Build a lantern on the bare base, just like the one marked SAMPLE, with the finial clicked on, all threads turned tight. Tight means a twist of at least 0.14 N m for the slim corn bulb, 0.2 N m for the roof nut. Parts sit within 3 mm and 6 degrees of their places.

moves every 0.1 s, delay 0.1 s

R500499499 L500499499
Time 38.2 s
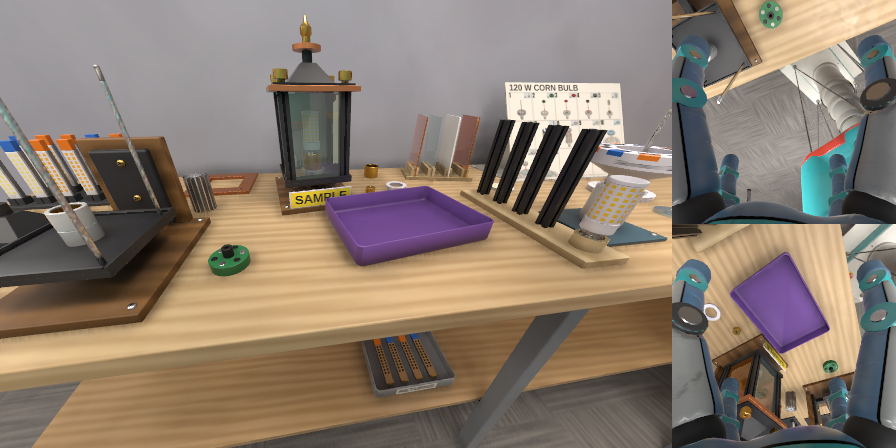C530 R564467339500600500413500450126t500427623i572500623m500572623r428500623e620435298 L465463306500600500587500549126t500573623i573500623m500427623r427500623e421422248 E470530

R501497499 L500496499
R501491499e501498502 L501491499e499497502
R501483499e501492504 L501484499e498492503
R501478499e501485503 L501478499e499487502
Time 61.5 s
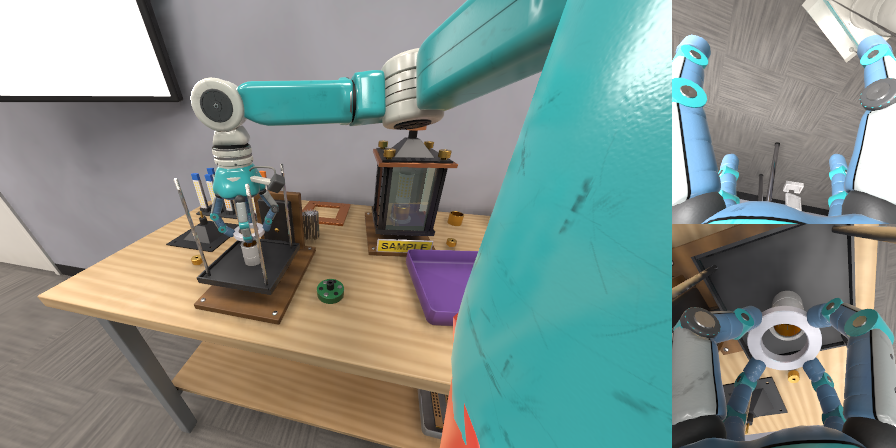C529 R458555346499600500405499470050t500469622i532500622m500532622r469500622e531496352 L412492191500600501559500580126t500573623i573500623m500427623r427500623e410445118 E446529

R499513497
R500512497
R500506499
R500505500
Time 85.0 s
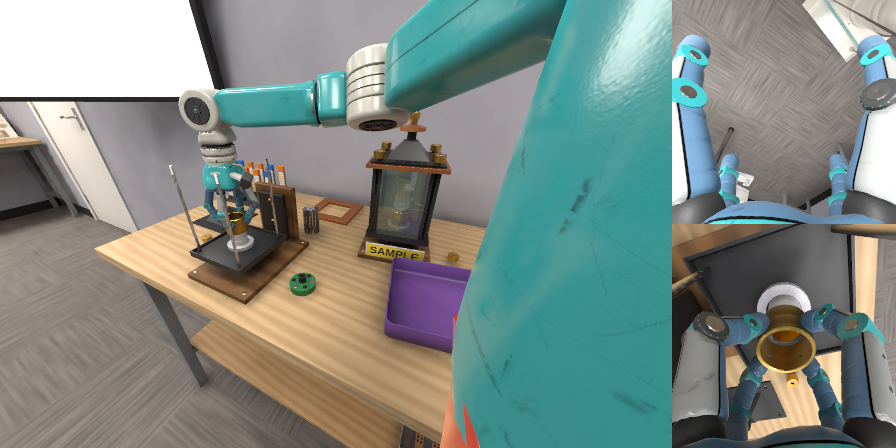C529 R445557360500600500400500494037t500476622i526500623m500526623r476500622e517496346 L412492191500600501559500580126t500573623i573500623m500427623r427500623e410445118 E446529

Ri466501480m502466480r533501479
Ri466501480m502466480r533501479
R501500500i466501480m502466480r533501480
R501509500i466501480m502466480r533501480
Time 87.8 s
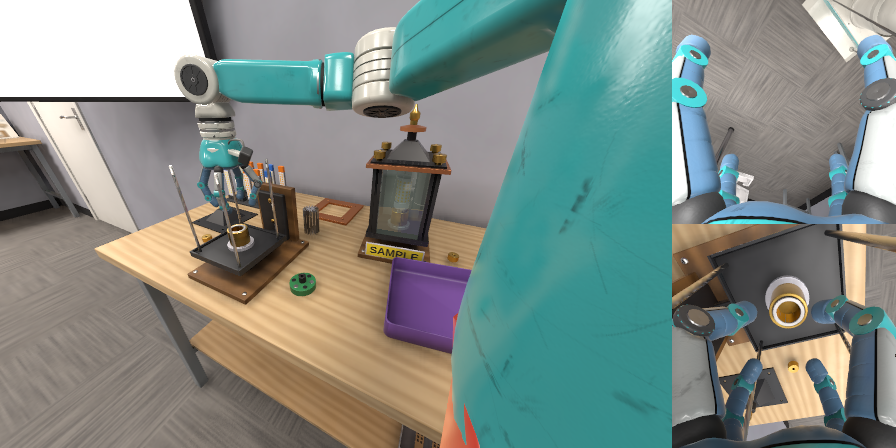C529 R448538360500600500400500494060t500464623i536500623m500537623r463500623e520489350 L412492191500600500559500580126t500573623i573500623m500427623r427500623e410445118 E446529

R514450499
R520452499
R531460498
R540468496e536481511
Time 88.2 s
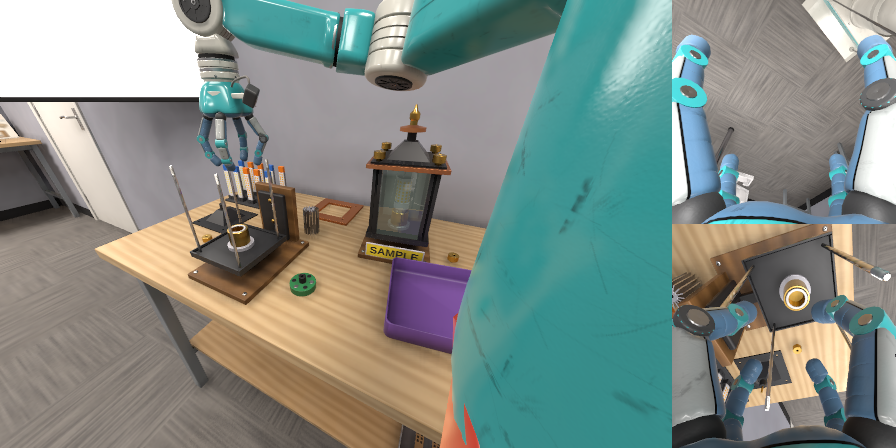C529 R459520360499600500400499494060t500464623i536500623m500537623r463500623e528481354 L412492191500600500559500580126t500573623i573500623m500427623r427500623e411445118 E446529

R546474492e543478510
R547478487e545481507
R546480483500500499500e543483504
R544479480
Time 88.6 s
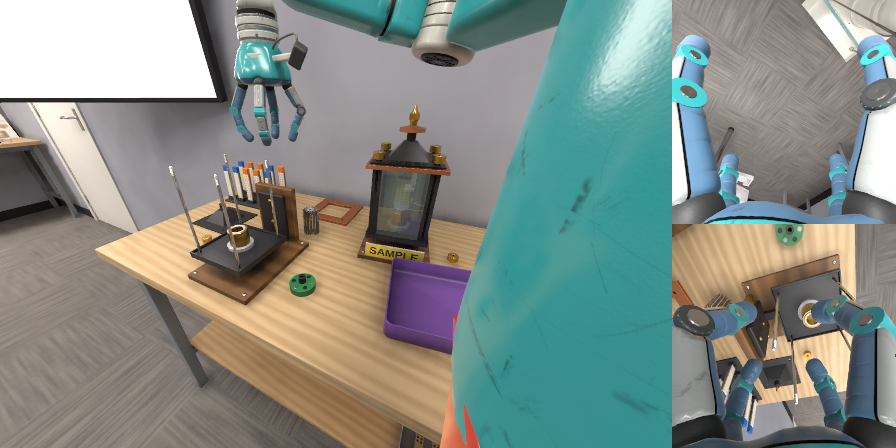C529 R479509353500600500400500494060t500464623i536500623m500537623r463500623e548471357 L412491191500600501559500580126t500573623i573500623m500427623r427500623e410445118 E446529

R542478475500500500500
R539479472
R537479468
R533480465
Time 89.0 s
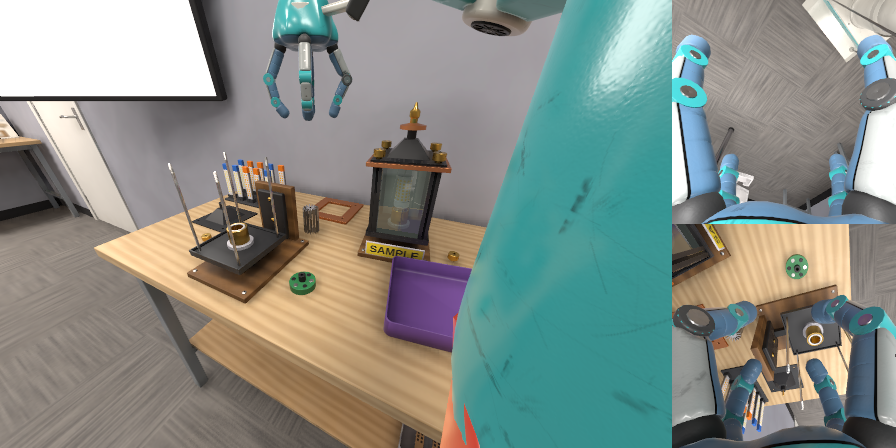C529 R494501342499600501400499494060t500464623i536500623m500537623r463500623e564462355 L412491191500600501559500580126t500573623i573500623m500427623r427500623e410445118 E446529

R529481462
R525482461
R520484466
R514488474
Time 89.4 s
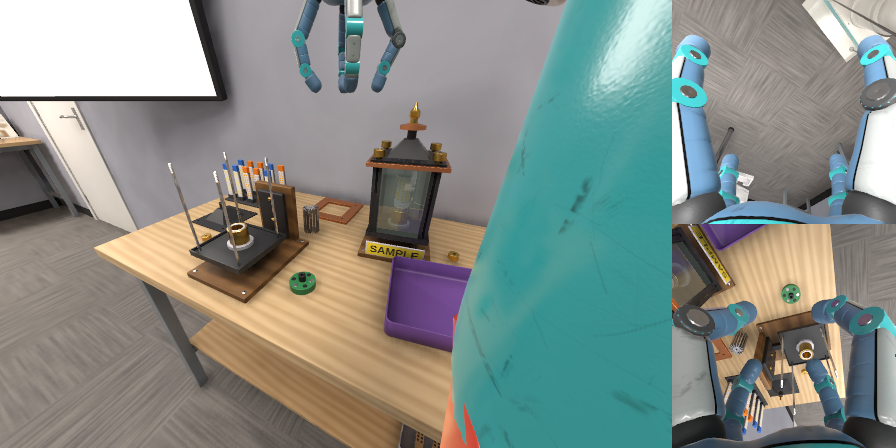C529 R506493327500600501400500494060t500464623i536500623m500537623r463500623e572455352 L412491191500600501559500580126t500573623i573500623m500427623r427500623e410445118 E446529

R508493486
hold
R500499499
hold
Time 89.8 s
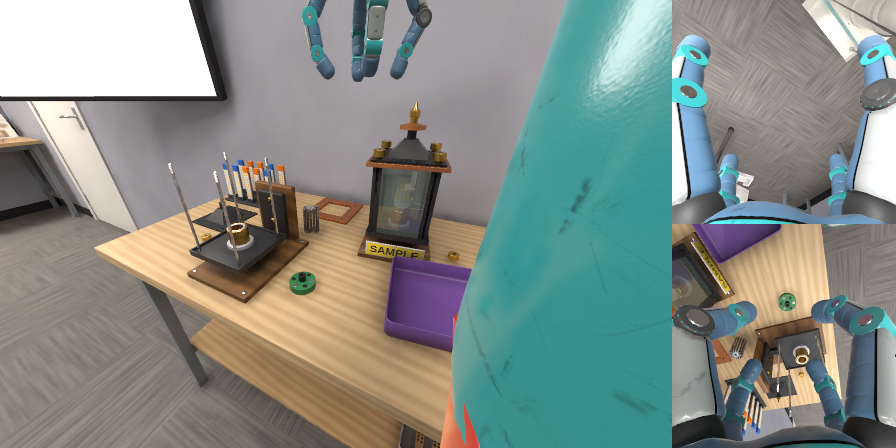C529 R508492323500600500400500494060t500464623i536500623m500537623r463500623e572454351 L412491191500600500559500580126t500573623i573500623m500427623r427500623e410445118 E446529

hold
B497500494
B493500483
B488500470
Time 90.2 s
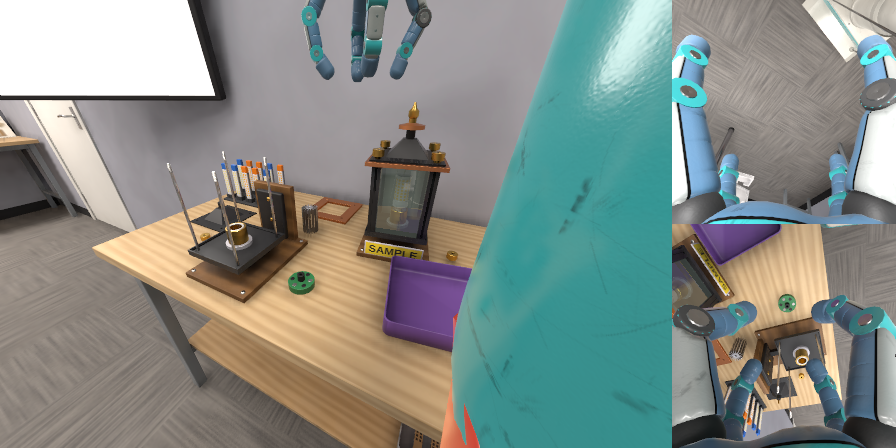C529 R508492323500600500400500494060t500464623i536500623m500537623r463500623e571454352 L412491191500600500559500580126t500573623i573500623m500427623r427500623e411445117 E446529

R503498499 B483500459
R503498499 L502498499 B478499448
L500499501 B475498437
R501499500 B472498424
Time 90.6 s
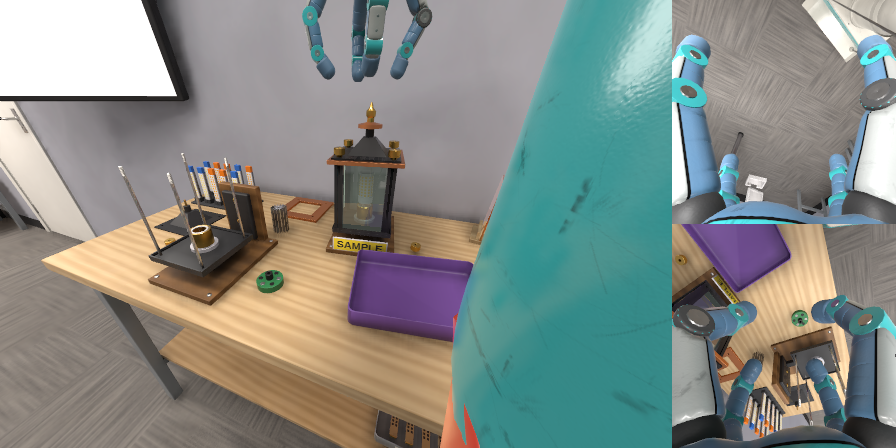C529 R508492323500600500400500494060t500464623i536500623m500537623r463500623e569454354 L412491191500600501560500580126t500573623i573500623m500427623r427500623e411445117 E446529

B469498413
B467497406
B467496399
R501499500500501500500 L500499501 B467495395
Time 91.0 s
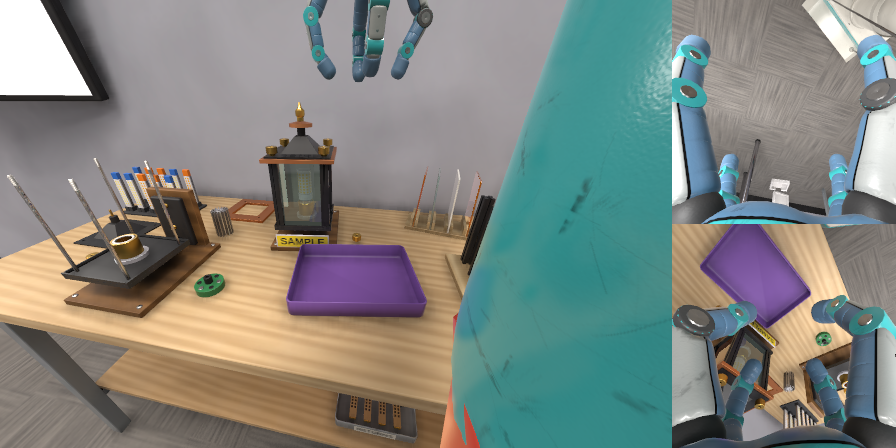C529 R508492323500600500400500495060t500464623i536500623m500537623r463500623e568454354 L412491191500600501559500580126t500573623i573500623m500427623r427500623e411445117 E446529

B469494397
L500499500 B471494399
B474492404
B478491415
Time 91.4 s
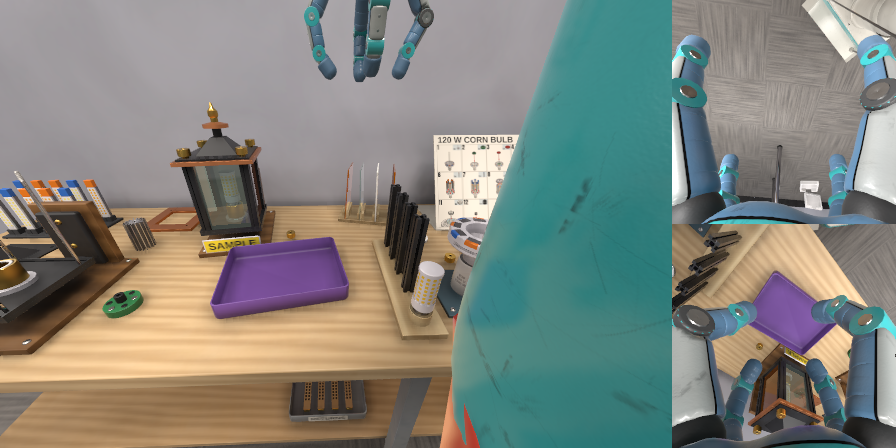C529 R508492323500600500400500495060t500464623i536500623m500537623r463500623e570454353 L412491191499600501559500580126t500573623i573500623m500427623r427500623e411445117 E446529

B481491423
L500499499 B486490433
R499499499 B490489447
L499499500 B495489466
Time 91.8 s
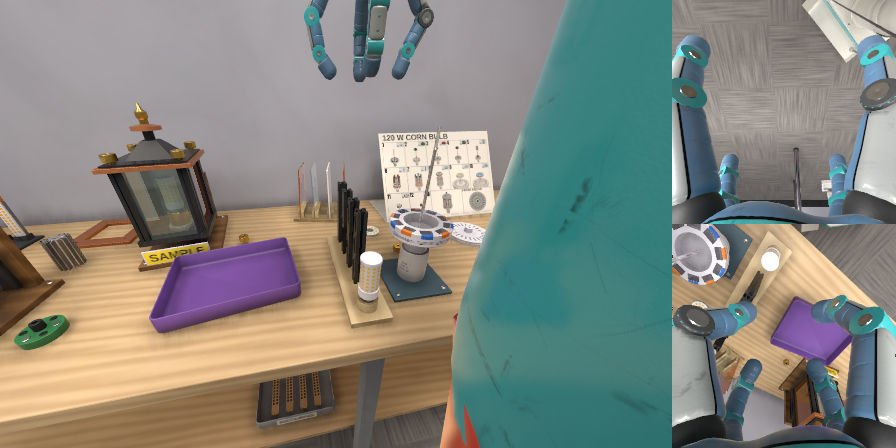C529 R508492323500600500400500495060t500464623i536500623m500537623r463500623e573454351 L412491191499600501559500580126t500573623i573500623m500427623r427500623e410445118 E446529

R498499500
R498499500500499500500
L500499498
hold
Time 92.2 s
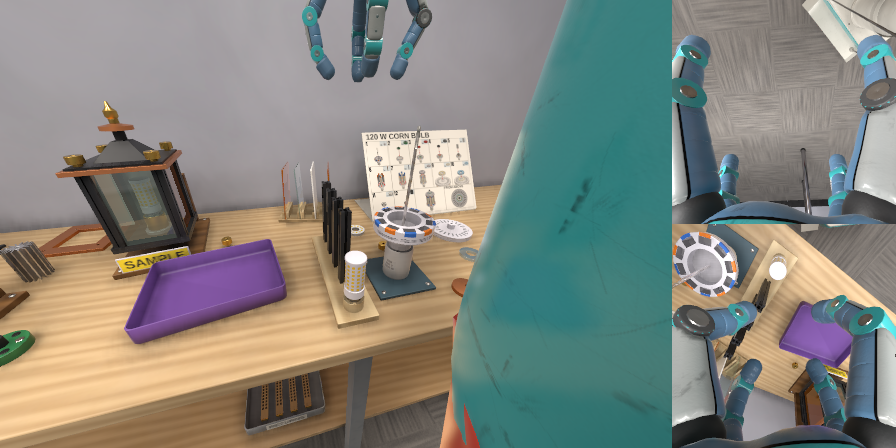C529 R508492323500600500400500494060t500464623i536500623m500537623r463500623e573454351 L412491191500600500559500580126t500573623i573500623m500427623r427500623e411445118 E446529

hold
hold
B500500500
B501500497
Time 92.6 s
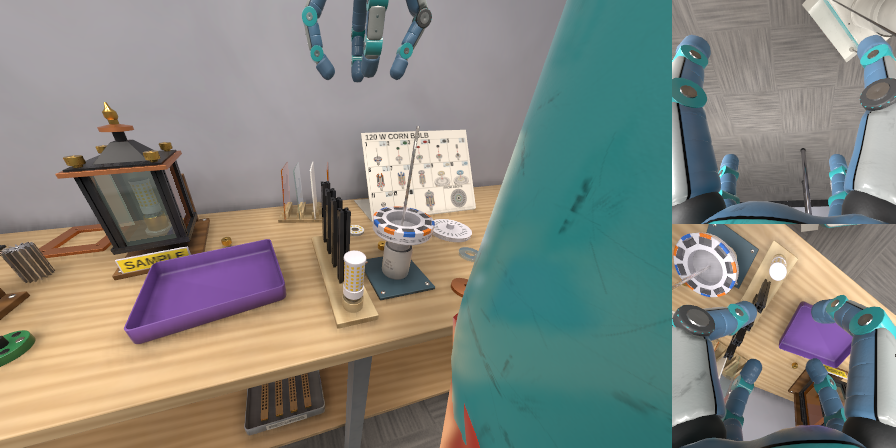C529 R508492323500600500400500494060t500464623i536500623m500537623r463500623e573454351 L412491191500600501559500580126t500573623i573500623m500427623r427500623e411445118 E446529

B502500489
B503500479
B505499470
R501499500 B508498461
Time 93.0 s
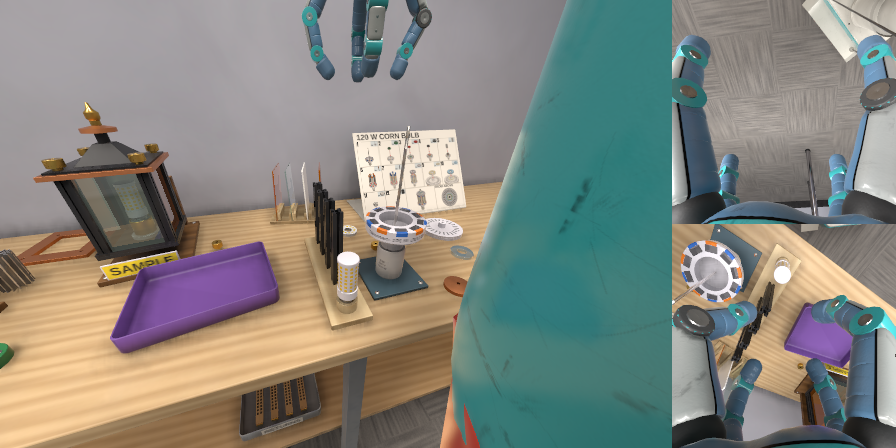C529 R508492323500600500400500494060t500464623i536500623m500537623r463500623e571454352 L412491191499600501559500580126t500573623i573500623m500427623r427500623e412445116 E446529

L499499502 B509498454
B511497447
B512495443
B513494440
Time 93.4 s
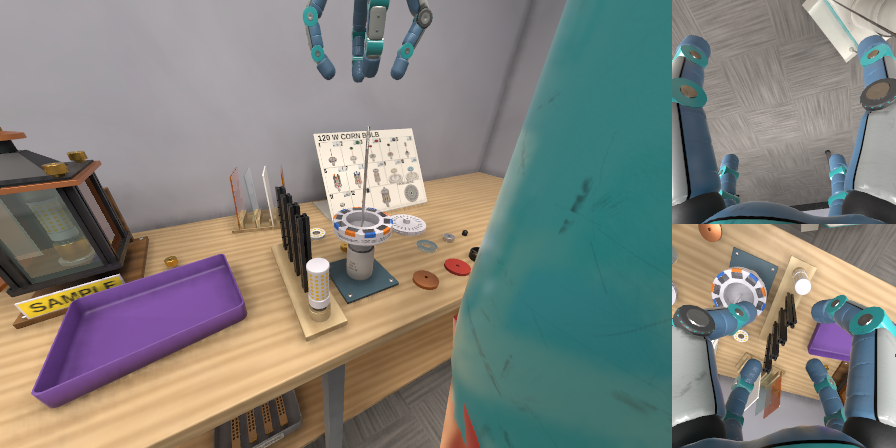C529 R508492323500600500400500494060t500464623i536500623m500537623r463500623e573454351 L412491191500600501560500580126t500573623i573500623m500427623r427500623e410445118 E446529

B513492439
R501499500 B514491434
B514489436
L500499501 B513487439
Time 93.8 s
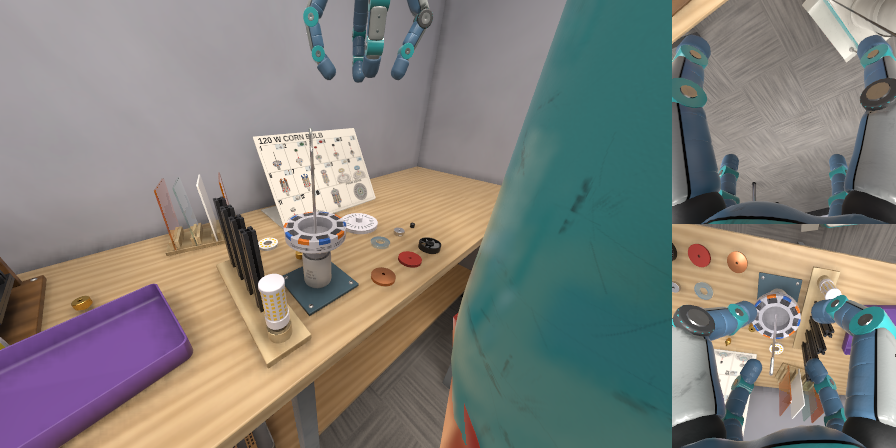C529 R508492323500600500400500494060t500464623i536500623m500537623r463500623e570454352 L412491191500600500559500580126t500573623i573500623m500427623r427500623e414445114 E446529

B513485442
B512483446
B511481450
B510479455
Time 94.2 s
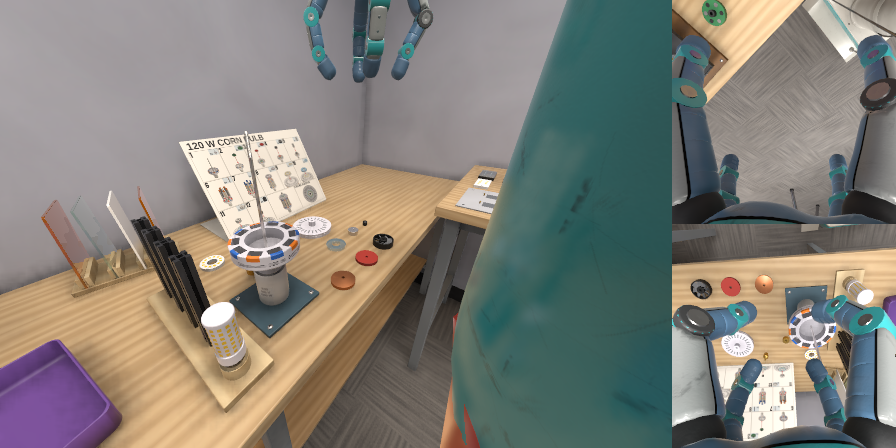C529 R508492323500600500400500494060t500464623i536500623m500537623r463500623e571454352 L412491191500600500559500580126t500573623i573500623m500427623r427500623e413445115 E446529

B509477462
B508476470
L501499499 B507474480
R500499500 B505473488
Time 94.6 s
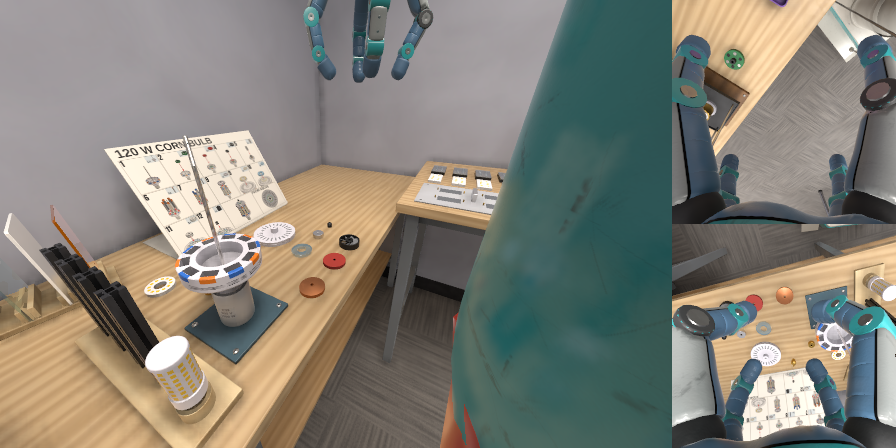C529 R508492323500600500400500494060t500464623i536500623m500537623r463500623e573454351 L412491191500600500559500580126t500573623i573500623m500427623r427500623e411445117 E446529

B504472492
B503472493
hold
hold
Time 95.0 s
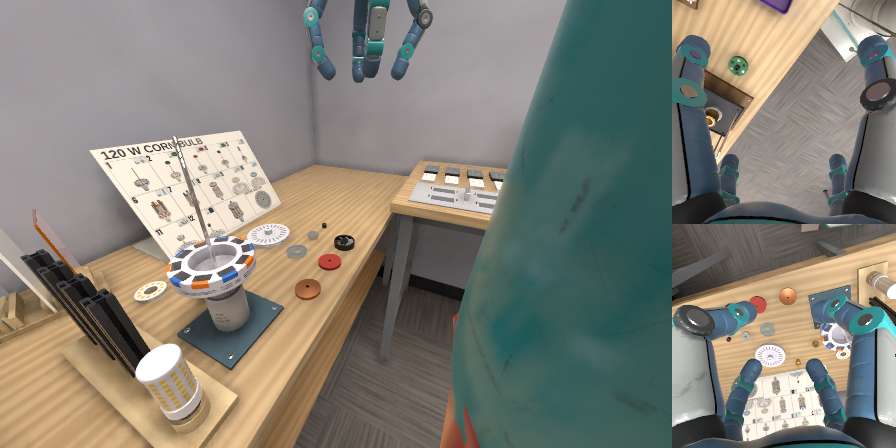C529 R508492323500600500400500494060t500464623i536500623m500537623r463500623e573454351 L412491191500600500559500580126t500573623i573500623m500427623r427500623e410445118 E446529

hold
hold
hold
B500500500 E502500
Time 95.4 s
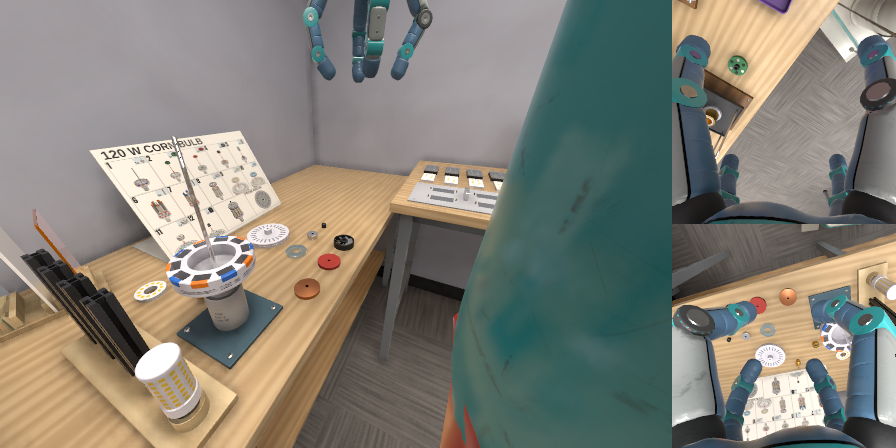C529 R508492323500600500400500494060t500464623i536500623m500537623r463500623e573454351 L412491191500600501559500580126t500573623i573500623m500427623r427500623e410445118 E446529

E516499
E543497
R497499500500499500500 L500499498500499500500 E577494
L499500498 E608492
